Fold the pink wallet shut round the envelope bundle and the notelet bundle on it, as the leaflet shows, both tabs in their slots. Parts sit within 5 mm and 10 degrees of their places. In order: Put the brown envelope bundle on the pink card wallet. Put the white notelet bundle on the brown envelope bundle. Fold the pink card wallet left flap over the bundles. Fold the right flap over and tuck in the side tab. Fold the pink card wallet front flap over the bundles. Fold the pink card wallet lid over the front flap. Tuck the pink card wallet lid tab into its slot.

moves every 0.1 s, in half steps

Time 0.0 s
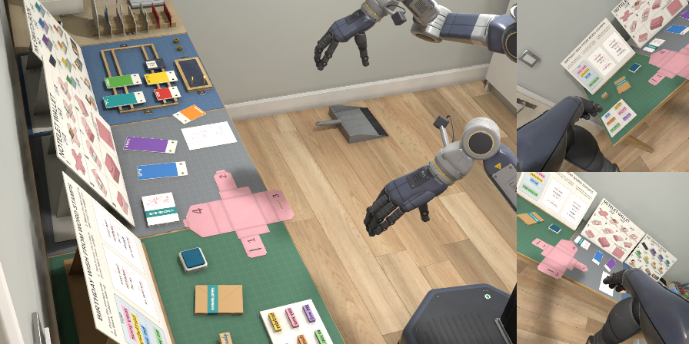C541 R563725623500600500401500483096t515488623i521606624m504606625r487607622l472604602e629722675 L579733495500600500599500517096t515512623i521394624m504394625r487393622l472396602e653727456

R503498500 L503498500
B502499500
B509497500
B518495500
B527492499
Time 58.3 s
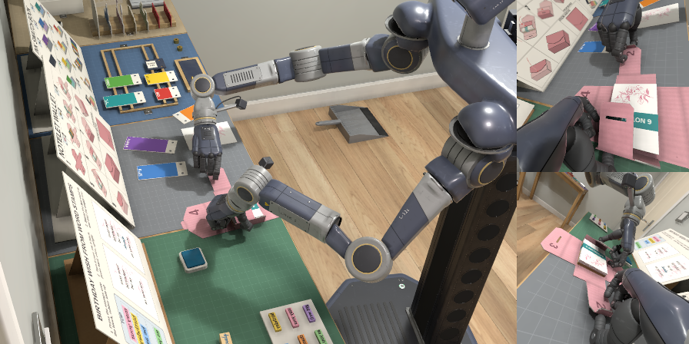C541 R484803600504597476516476404017t517525606i517570607m506543574r490540566l479539560e546751661 L498805556523597508586484451032t515486608i516421609m506457575r490460566l479461560e569760491

R514462480507480501500
R517460470509480502500
R519462464509482502500e479472488
R522468458507482501500e479474485
R524476455504482501500
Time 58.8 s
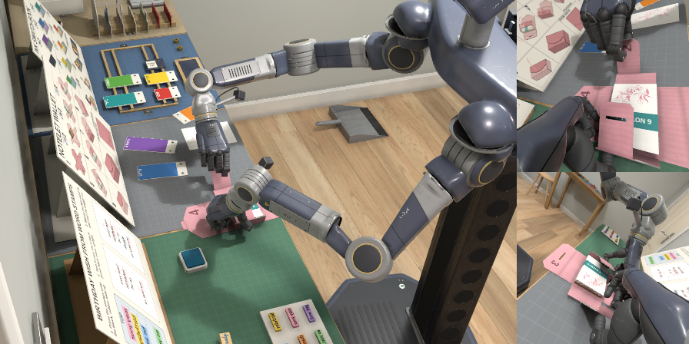C541 R489793592506599484534483408017t517525606i517570607m506543574r490540566l479539560e541744659 L498805556523597508586484451032t515486608i516421609m506457575r490460566l479461560e569760491

R524486452502488501500
R521492453t500499501 Lt501499500
R514496470
hold
R500500500
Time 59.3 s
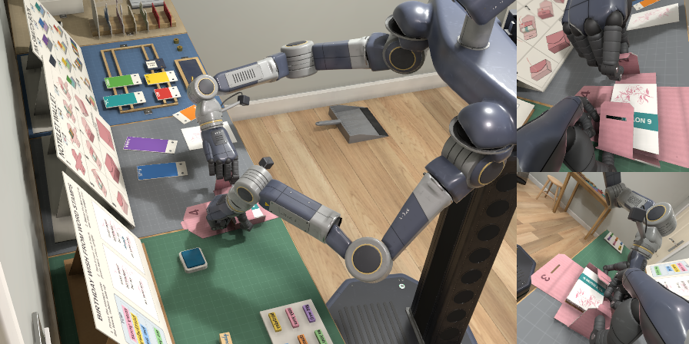C541 R494790583506599485539484409018t517524607i517570607m506543575r490540566l479539560e540744656 L498805556523597508586484451032t516485608i516421609m506457575r490460566l479461560e569760491

hold
hold
hold
hold
R500502500
hold
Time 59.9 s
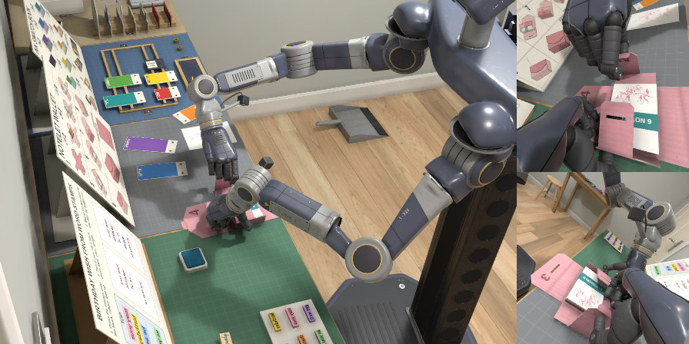C541 R493791583506599485539484409018t517524607i517570607m506543575r490540566l479539560e540744656 L498805556523597508586484451032t516485608i516421609m506457575r490460566l479461560e569760491

hold
hold
R499484510504500501500t499492500i499508500 L504512501498494496500t500501500
R495470527507500504500t498490503i498510503 L506512502498488496500
R483482551509500505500e499476517 L507510504498486499500
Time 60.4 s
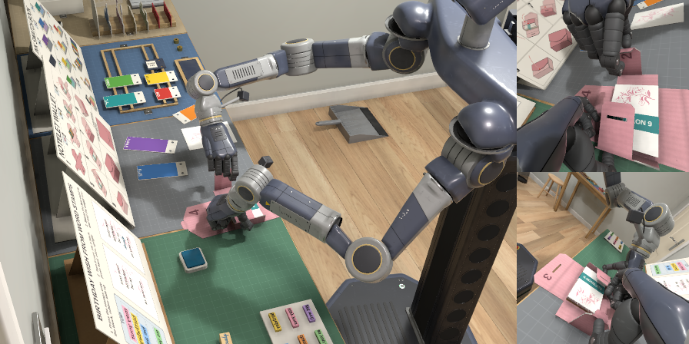C541 R493788586505599488539487409028t516517608i516577608m506543575r490540566l479539560e539742657 L498805557523597509588483455032t515486608i516421609m506457575r490460566l479461560e569761492

R471500572509500502500e497476513 L507510504498486499500
R466512584509500502500e498482509 Li498495502
R466520584507500504500e496486505 L504512501498496496500
R469528578507500504500
R471534572 Lt501499501
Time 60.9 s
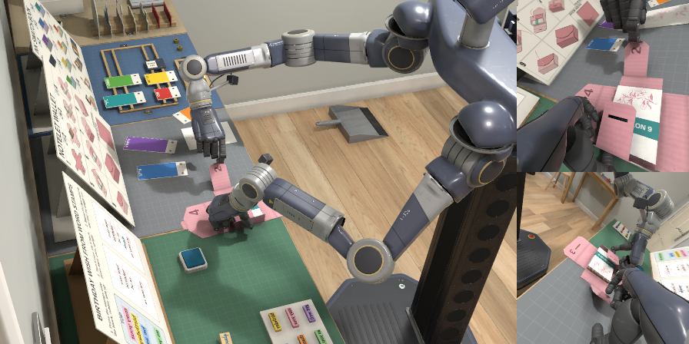C541 R484791606502600495540494408033t515514610i515580610m506543575r490540566l479539560e539738660 L498805557522597510591484461033t515486608i515420609m506457575r490460566l479461560e570761492

R478540552500500500500
R488542527494500498500
R507532488487500494500 Lt501499500
R520518454479500491500
R527500439475500490500
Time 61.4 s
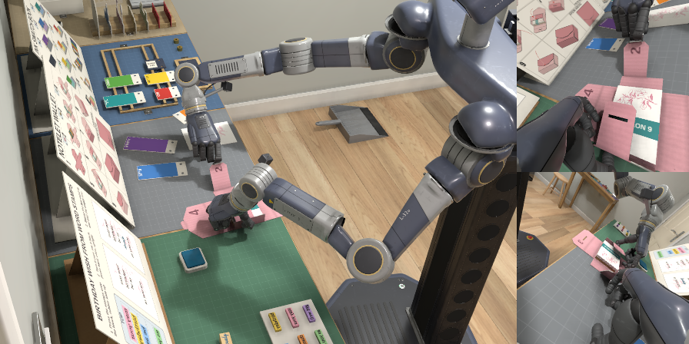C541 R482801611506599485539484409033t515514610i515580610m506543575r490540566l479539560e538742655 L498805557522597510591484461032t515486609i515420609m506457575r490460566l479461560e570761492

R530486436472500490500
R527482436471500488500e503518487
R526486438472500487500 Lt501499499
R525498445475500490500
R521506453478500492500i500501500
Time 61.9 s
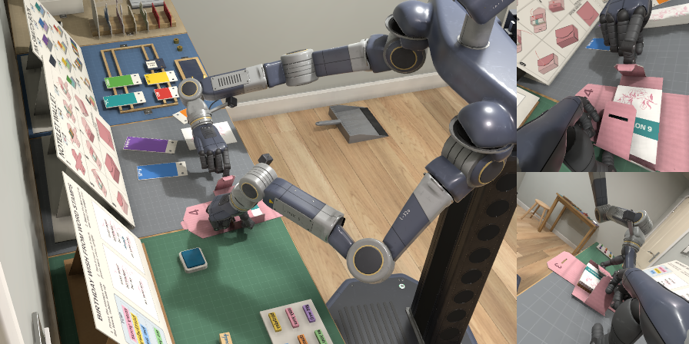C541 R490798593517590461536457417033t515514610i515580610m506543575r490540566l479539560e540749651 L498805557522597510591484461032t515485608i515420609m506457575r490460566l479461560e570761492

R518516463 Lt501499500
R514522470500500500500
R511520478507500504500
R509516486510500503500
R504508495 Li499496503
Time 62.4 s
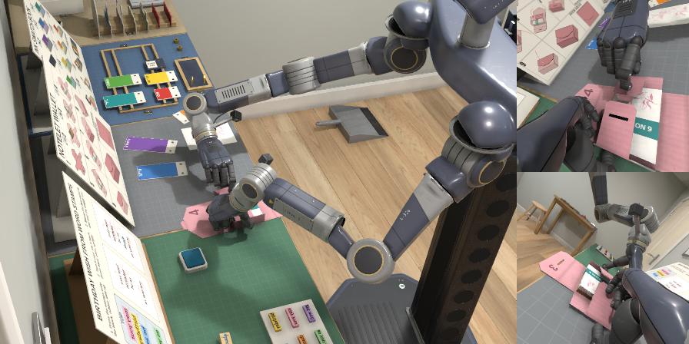C541 R493802585517590460536457417033t515514610i515580610m506543575r490540566l479539560e542753649 L498805557522597510591484461032t515485608i515420609m506457575r490460566l479461560e570761492

R501504498502500501500t501500500
hold
hold
R503504500t501499500
Lt501500499
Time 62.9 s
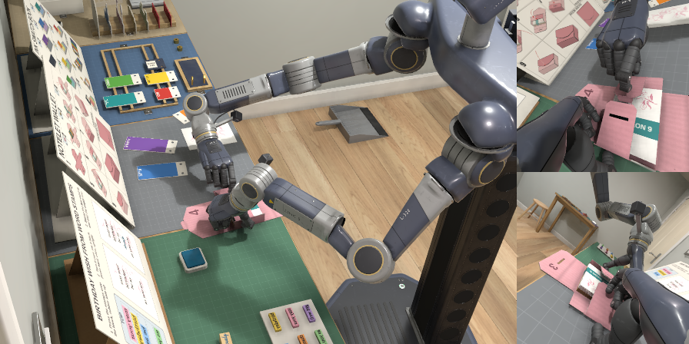C541 R493802585516591461536458417033t515514609i515581610m506543575r490540566l479539560e542753649 L498805557522597510591484461032t516485608i515420609m506457575r490460566l479461560e570761492

R503502497503500500500
R504502495
R505502491
R506500489498498499500
R505496494497498497500
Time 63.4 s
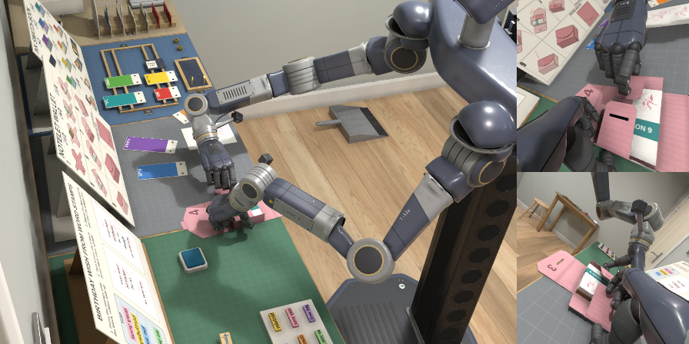C541 R494802584516591462537459417034t516513609i515580610m506543575r490540566l479539560e542753649 L498805557521597510591484461032t516486608i516421609m506457575r490460566l479461560e570761492

R503492497494500498500
R501492498493500496500 Lt501499500
R501490498491500495500t499501500
R503488497490500497500
R503488497490500497500
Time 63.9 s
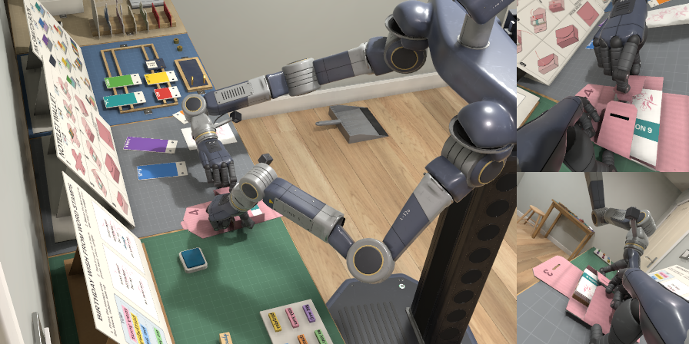C541 R494800583519587456535452420035t516512610i515581610m506543575r490540566l479539560e542753648 L498805557522597510591484461032t516485608i516421609m506457575r490460566l479461560e570761492

R504488495490500497500t499502499
R503492497493500496500 Li499495502
R502504501500500500500
R499512504509500505500t499502499e495490506 Lt500500501
R499518504515500507500
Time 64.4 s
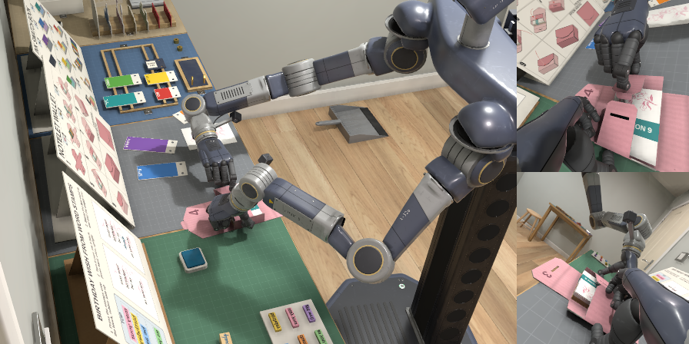C541 R494799584520586453534449421034t516513609i515581610m506543575r490540566l479539560e541753648 L498805557522597510591484462032t516485608i516421609m506457575r490460566l479461560e570761492

R500514503513500506500
R503506497t500499501
R504498493497500497500 Lt500500499
R505490494488500495500
R503486497482500493500
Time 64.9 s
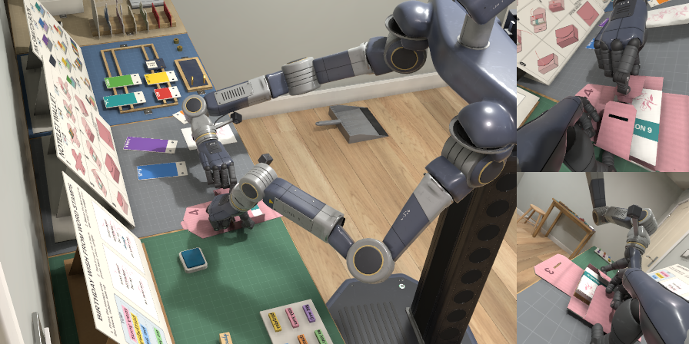C541 R494801583519588457535453419034t515513610i515581610m506543575r490540566l479539560e542753648 L498805557522597510591484461032t515486608i516420609m506457575r490460566l479461560e570761492

R501482498475500490500
R503478497467500486500t501500500 Li499496503
R505480494466500485500t501501500 Lt501499500
R506484489473500488500
R508492484
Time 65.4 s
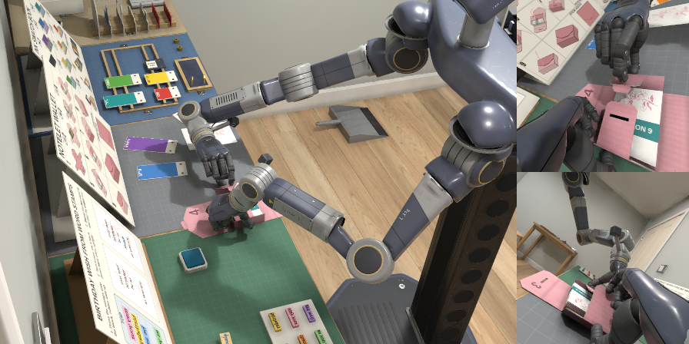C541 R494795582528570435528429435034t516513609i515581610m506543575r490540566l479539560e539753640 L498805557522597510591484462032t516486608i516421609m506457575r490460566l479461560e570761492

R510498482502498501500t500501500
R510504485518498507500
R508504491521500509500
R507502495511500506500 Lt500499500
R503500497t499500500 Li499495502
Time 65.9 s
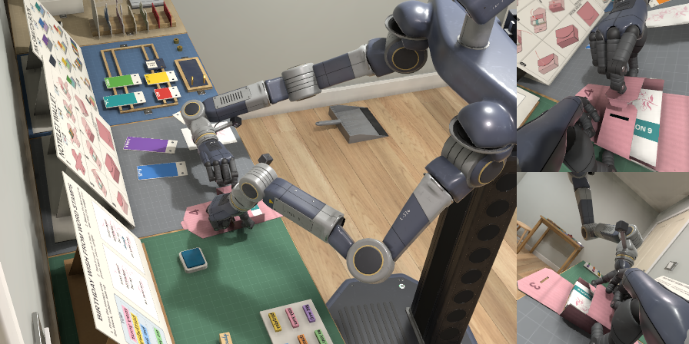C541 R496796579525578442532437429033t516514609i515581610m506543575r490540566l479539560e542755645 L498805557522597510591484462032t516485608i516421609m506457575r490460566l479461560e570761492

hold
R501498498
hold
Rt500500499
R504502495510502503500
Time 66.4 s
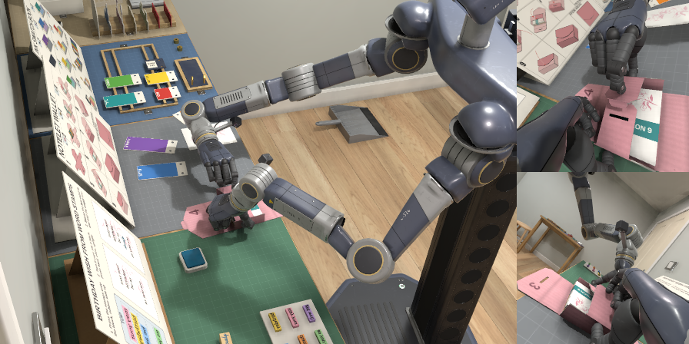C541 R496796579525578442532437429034t515513609i515581610m506543575r490540566l479539560e542755644 L498805557522597510591484462032t515485608i516420609m506457575r490460566l479461560e570761492

R508506491522502508500e505496525
R508506491525500510500
R505504491522500511500t500501500
R505504494519500508500 Lt501500500
R504504495513500506500t500501501
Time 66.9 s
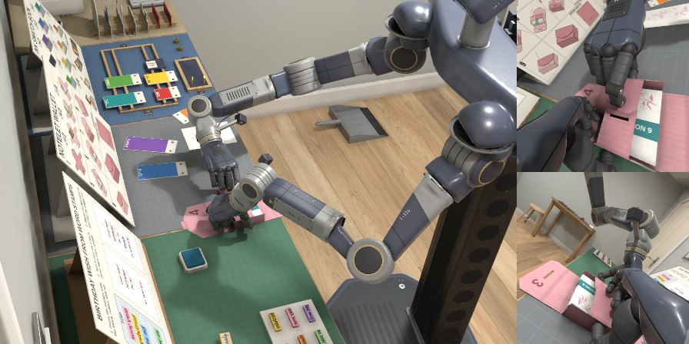C541 R497798578518590459536456418034t515514609i515581610m506543575r490540566l479539560e543754650 L498805557522597510591484462032t515485608i516420609m506457575r490460566l479461560e570761492

R502502494511500506500
R504502495509500505500 Li499496503
R504502495509500502500 Lt501500499
R504502495509500502500t501500500
R502502494509500505500
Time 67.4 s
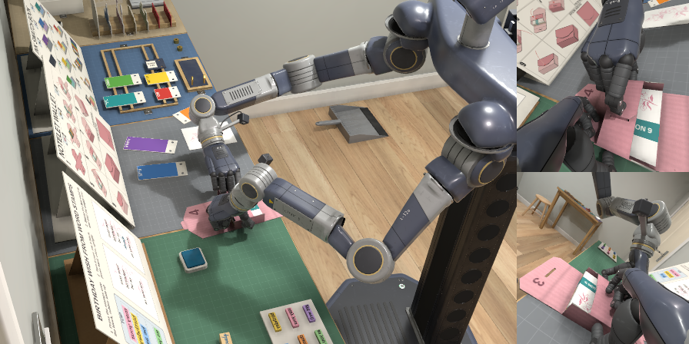C541 R497799577515593467537464414034t515513609i515581610m506543575r490540566l479539560e542753651 L498805557522597510591484461032t516486608i516421609m506457575r490460566l479461560e570761492

R503502497509500505500
R503502500509500505500t501500500
R501502498510500503500
R501502498510500503500
R501504498509500505500
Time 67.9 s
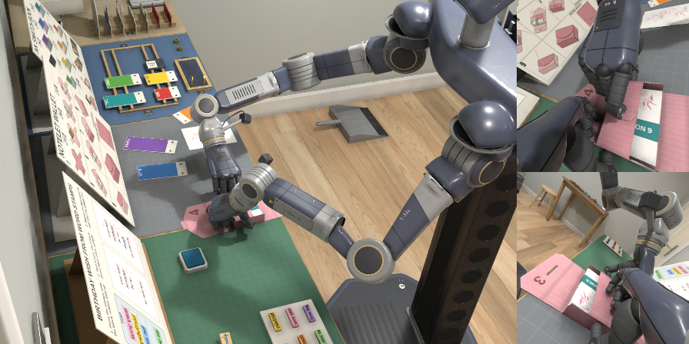C541 R497800577510597477539475411034t517513609i515581610m506543575r490540566l479539560e542751652 L498805557522597510591484461032t516486608i516421609m506457575r490460566l479461560e570761492

R501504498506500502500
Ri500499501 Lt501499501
hold
hold
Ri500499500
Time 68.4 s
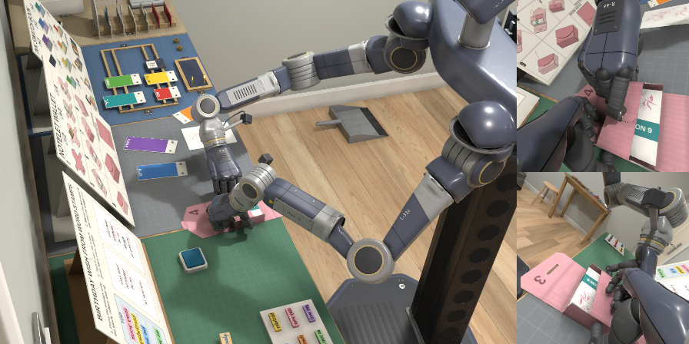C541 R497800576509597479539477411034t517513609i515581611m506543575r490540566l479539560e541751652 L498805557522597510591484461032t516486609i516421609m506457575r490460566l479461560e570761492

R499492504t498495509i499508513 L505504497t500496499i500503500m500500499
R495474506t500490515i500511516e494482508 L509492489t501486498i502513497m500500497r500500497l500499498
R493468512502502501500t500492513i501506513 L512480479497502503500t502478494i504522492l500500497
R492478519502508501500t501496505i501499503 L516470472494506513500t502477491i504521489m500500497r500500497l501500497
R492490525500512500500t500499501i500498499 L524470468491504524500t500509500i499491502m500500502r500500502l500500502
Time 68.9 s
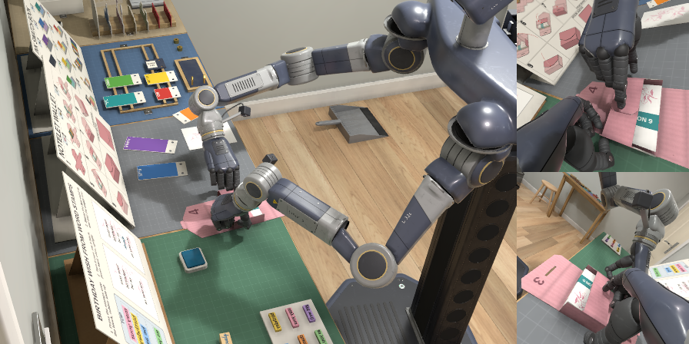C541 R495795579508598480537478410048t517504624i515590627m506543575r490540566l479539560e541748655 L500801553518598507591486460001t517465603i519441602m506457571r490460563l479461557e573762488

R494496523500512500500t499499500 L533472470490500528500i497484506m500500502r500500502l500500502
R496496515i500502499 L523482482495498519500m500500502r500500502e531510479
Lm500500501l500500501
Rt499500500 L500500500
hold
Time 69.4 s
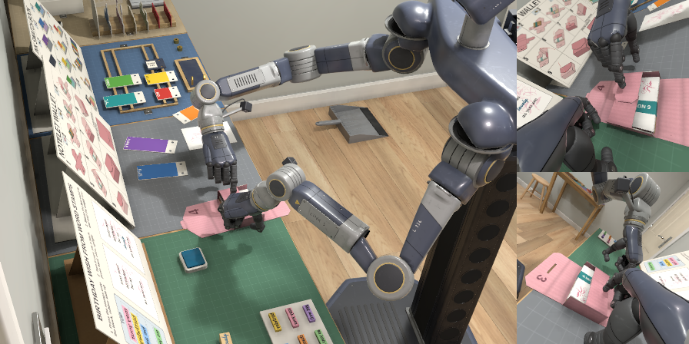C541 R494794583507598479532478408049t515503624i515590626m506543575r490540566l479539560e542748657 L503797549504600503592497461026t516482606i516425608m506457574r490460566l479461559e580764484

hold
R502498507500504500500 L522498511500490503500
R498498514500508500500 L542496522501478508500
R496498517500508500500 L554494529501470511500
R497500516499508502500 L560494534501466511500
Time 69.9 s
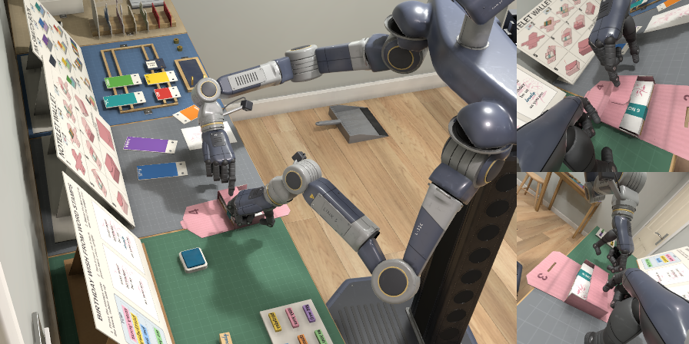C541 R493794585507598479528478406049t515503624i515590626m506543575r490540566l479539560e544749659 L511797553499600504597502474026t516482606i516425608m506457574r490460566l479461560e585770486

R499506510 L561496536499464510500
R500512503500502500500 L560496537498464512500e514528540
R501516498 L555500540498464512500e498520546
R503514497 L545506546497464510500
R503508500 L535512552495464509500
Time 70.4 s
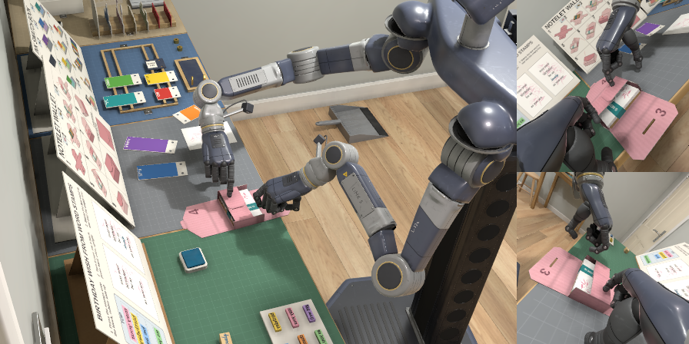C541 R492797586506597478525478406049t515503624i515591626m506543575r490540566l479539560e545751659 L524796563488599502599512506026t516482606i516425608m506457574r490460566l479461560e588778499

L525518557494464511500
L516528555493466515500
Ri500499500 L511536546493470518500
L507538526495478519500
Ri500498500 L502536510493486518500
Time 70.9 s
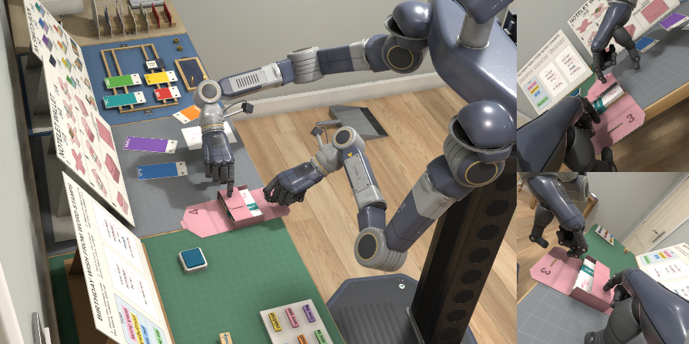C541 R492797587506597478525477406050t515503624i515592625m506543575r490540566l479539560e545751659 L528804577474596489589528536026t516482606i516425608m506457574r490460566l479461560e582779516

L502522501497494510500
L503508500
L503502497500500500500
Ri500498501
L501498498
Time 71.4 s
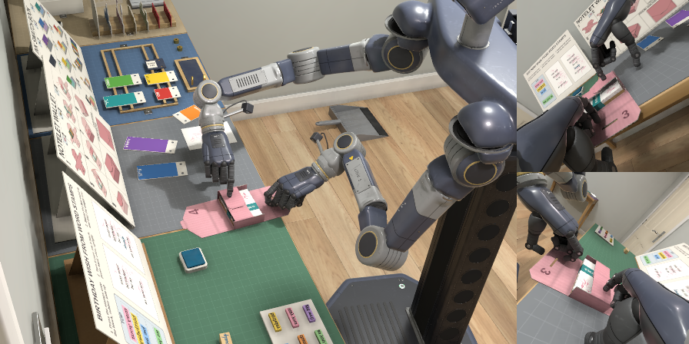C541 R492797586506597478525477406049t515503624i515591625m506543575r490540566l479539560e545751659 L528807577470594487586533538026t516482606i516425608m506457574r490460566l479461560e583780518

hold
R501504498i500497500 L496498499
R501506498 L487500497500500497500
L484498494
R501506498 L489490494e487492497
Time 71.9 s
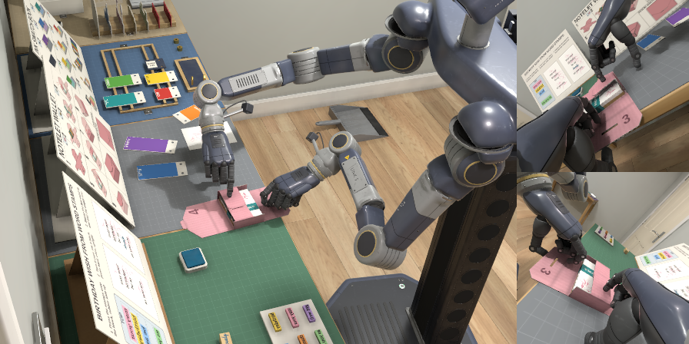C541 R492797586506597477525476406049t515503624i515591625m506543575r490540566l479539560e545751659 L526807576471595486587532538026t516482606i516425608m506457574r490460566l479461560e581779518

L494484495501500498500
L495482496503500497500
L494478495502498494500t500499500
Ri500496500 L491468495505496491500
L488464493506496489500
